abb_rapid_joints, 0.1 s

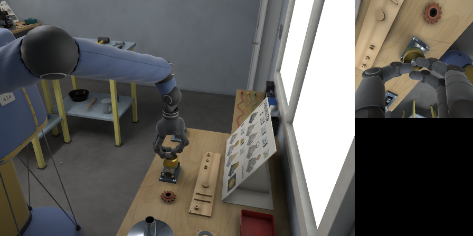R joints 116 17 -122 96 -63 22 -38, 802 -26 102, 0 1 -100, -90 -43 -1, 0, tips 0 -14 159, 15 13 161, -15 0 155. Torso joints 603. Base. Camera 943 -959 810, -11 86 -50, 99 14 2
MoveAbsJ [116.5,16.8,-122.0,95.8,-63.4,22.3,-38.5], vmax, fine, tool0;
g_MoveTo 0.0;
Set_thumb [0.0,-13.7,159.1];
Set_index [15.2,13.3,161.2];
Set_middle [-15.2,0.2,154.8];
Set_torso [603.2];
Set_base [0.0,0.0,0.0];

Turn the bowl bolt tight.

MoveAbsJ [114.4,17.5,-118.8,94.7,-67.0,21.0,-14.6], vmax, fine, tool0;
Set_thumb [0.0,3.2,148.1];
Set_index [15.2,-4.8,151.2];
Set_middle [-15.2,-2.7,153.0];
Set_torso [601.9];
Set_base [0.0,-0.1,0.0];
